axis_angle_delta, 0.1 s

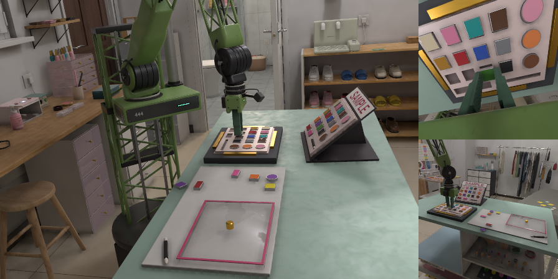R 700 123 42, 0 0 -100, 77 -63 0, 25. Base. Camera 1817 -479 495, -86 38 -34, 43 90 -10

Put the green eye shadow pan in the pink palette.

position: -0.1 0.1 -0.1; rotation: 0.62 0.79 -0.04 0.2; gripper: 0.0
base: 0.0 0.0 0.0
